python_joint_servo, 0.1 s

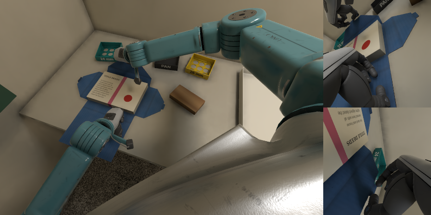R joints 78 29 -98 83 17 -52 34, 648 -171 64, 44 -46 -77, 76 65 4, 11, tips 16 26 106, 18 61 109, 7 44 67. L joints 26 14 -56 110 3 -74 33, 405 -13 -2, 4 -2 -100, -87 49 -5, 11, tips 17 -28 106, 18 -66 108, 6 -43 74. Torso joints 308. Base. Head -29 60. Camera 125 -33 546, 44 -25 -87, -49 -87 0
right.servo_j([1.369, 0.513, -1.707, 1.450, 0.300, -0.900, 0.585])
right.gripper.move(0.011)
right.move_thumb(0.016, 0.026, 0.106)
right.move_index(0.018, 0.061, 0.109)
right.move_middle(0.007, 0.044, 0.067)
left.servo_j([0.449, 0.247, -0.982, 1.921, 0.058, -1.287, 0.567])
left.gripper.move(0.011)
left.move_thumb(0.017, -0.028, 0.106)
left.move_index(0.018, -0.066, 0.108)
left.move_middle(0.006, -0.043, 0.074)
torso.move(0.308)
base.move(0.000, 0.000, 0.000)
head.move(-0.513, 1.046)

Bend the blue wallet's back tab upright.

right.servo_j([1.360, 0.497, -1.716, 1.480, 0.226, -0.972, 0.612])
right.gripper.move(0.010)
right.move_thumb(0.016, 0.025, 0.106)
right.move_index(0.019, 0.056, 0.106)
right.move_middle(0.007, 0.044, 0.066)
left.servo_j([0.444, 0.248, -0.986, 1.910, 0.051, -1.272, 0.570])
left.gripper.move(0.012)
left.move_thumb(0.019, -0.028, 0.108)
left.move_index(0.018, -0.065, 0.108)
left.move_middle(0.006, -0.043, 0.073)
